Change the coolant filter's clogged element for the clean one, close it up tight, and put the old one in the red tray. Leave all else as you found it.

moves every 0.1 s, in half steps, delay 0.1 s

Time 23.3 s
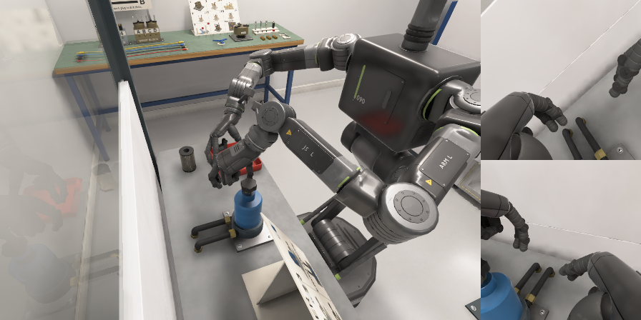C542 R494629402530577443411500454096t515490624i523603625m506604626r490540566l479539559e525598516 L495624371501600500598499521069t522501624i524417625m507417626r490460566l479461560e575593322

L532498441499506502500t490489500
L557502466498508499500t485498500
L569504501498508499500t485510501
L552504540500510500500t491517501e508504496
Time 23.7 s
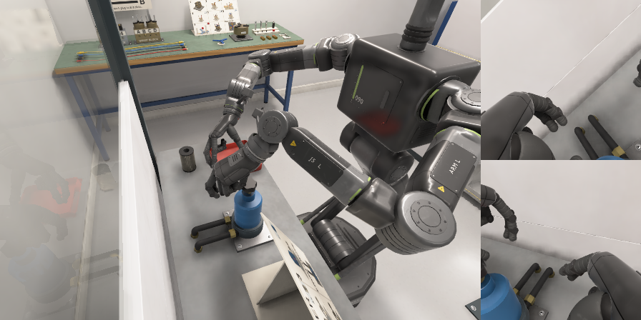C542 R494629401530577443411500454096t515490624i523603625m506604626r490540566l479539559e525598516 L499623362500600500598500518042t514474623i524417625m507417626r490460566l479461560e583594315

L519502565500508500500t499518501e479500519
L480498561500508500500t504512500
L453500542500506500500t508504501
L444498505500506500500t509496501
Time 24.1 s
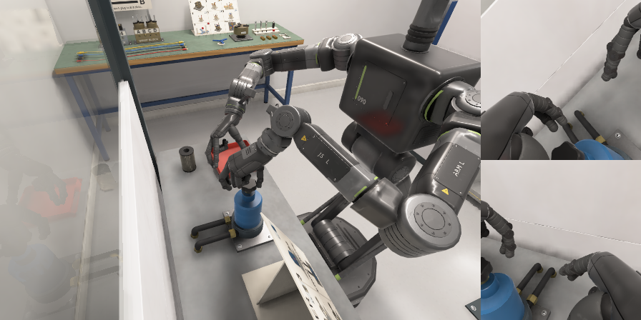C542 R495629401529577443411500454096t515490624i523603625m506604626r490540566l479539559e525598516 L502623372500600500599500512069t508501623i524417625m507417626r490460566l479461560e577594320

L449498469500506500500t505491501
L478498445499506502500t499488500
L513498435499506502500t493488500
L546500449499506502500t490494500
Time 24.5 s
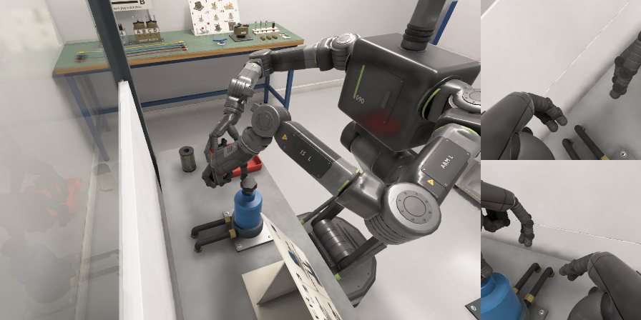C542 R494629402530577443411500454096t515490624i523603625m506604626r490540566l479539559e525598516 L493623369500600500600500508055t529487624i524417625m507417626r490460566l479461560e578593318

L567502481500508500500t488506501
L562504524500510500500t488514501
L539504557500510500500t494516500e494504506
L499500563500508500500t498509500e471496524
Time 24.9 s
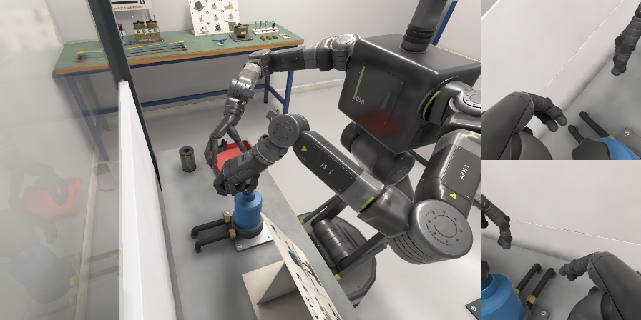C542 R495629401529577443411500454096t515490624i523603625m506604626r490540566l479539559e525598516 L504623366499600500600501504055t510487624i524417625m507417626r490460566l479461560e583594314

L464498552498506499500t501505500
L464500545t504500501
L485500546500502500500t506494501
L522496524t504495501
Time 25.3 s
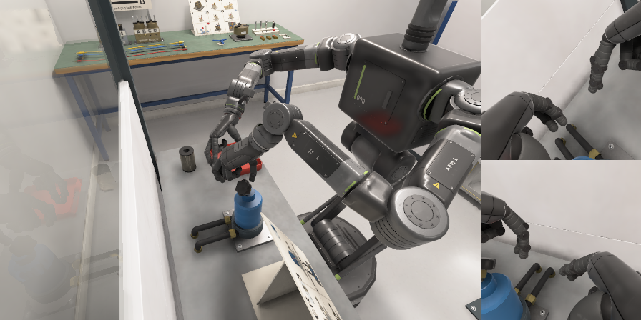C542 R494629402530577443411500454096t515490624i523603625m506604626r490540566l479539559e525598516 L499623378500600499600500500062t512494624i524417625m507417626r490460566l479461560e575593322

L558496489
L561500454t501498500
L538504434t501500500i500501500m500501500
L515504446t501495500i500507500m500507500
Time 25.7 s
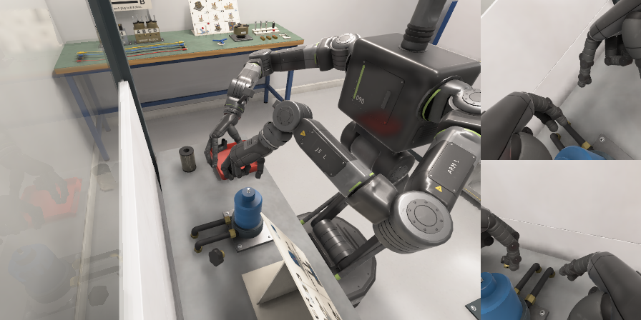C542 R495629402529577443411500454096t515490624i523603625m506604626r490540566l479539559e525598516 L508623374499600499600501500058t515490625i524417625m507417626r490460566l479461560e584595314

L504498476t500489500i500512500m500512500
L501494498t500489500i500512500m500512500
L501494503500500500500t500489500i500513500m500513500
Lt500489500m500511500
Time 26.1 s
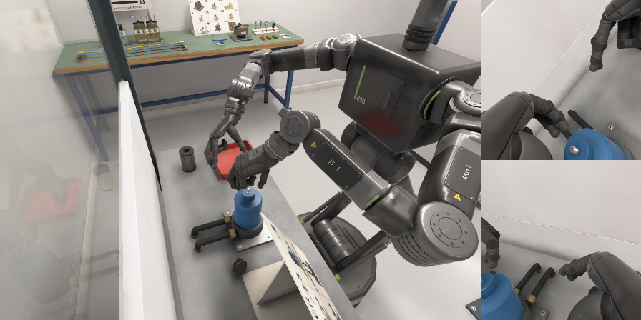C542 R494629401530577443411500454096t515490624i523603625m506604626r490540566l479539559e525598516 L508623369500600499600500500035t515480625i524429626m507429626r490460566l479461560e585595313

Lt500489500i499506500m500506500
Lt500498499i499503499m500502499
Lt501489496i499508498m499507497r500500498l500500499
Lt500498500i500501500m500501500r499500500l500499500
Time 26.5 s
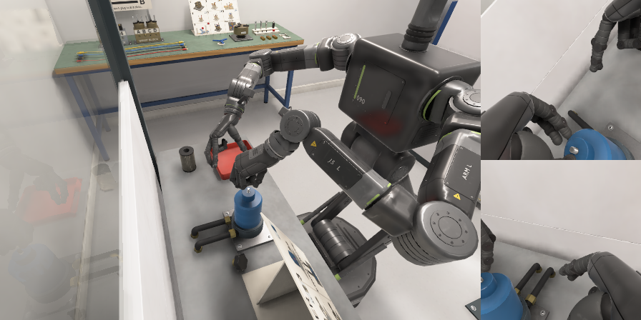C542 R495629401530577443411500454096t515490624i523603625m506604626r490540566l479539559e525598516 L509623369500600500600500500017t515470624i523438625m506438625r490460566l479461560e586595313

Lt501489498i500504499m500505499r500500498l500500499
Lt502482494i499507497m500507497r500500497l500500497
Lt499503501i500498501m500498501r500500501l500500501
L502498501500480500500r500500502
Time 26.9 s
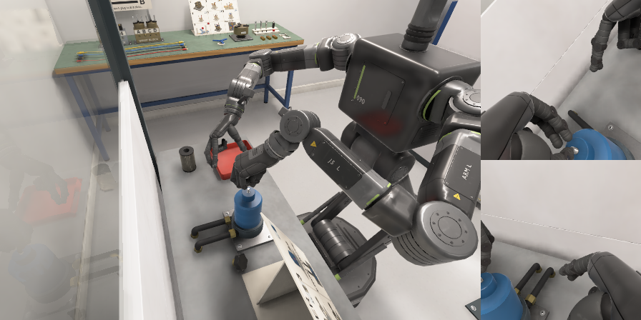C542 R495629401530577443411500454096t515490624i523603625m506604626r490540566l479539559e525598516 L508623369500600500600500500000t517455620i523444623m506445623r490460564l479461557e586595313

L502496501500438500500i501495502l500500502e466496527
L501494503500404500500
L501492503500390500500e432482560
L501494503500388500500e430448561
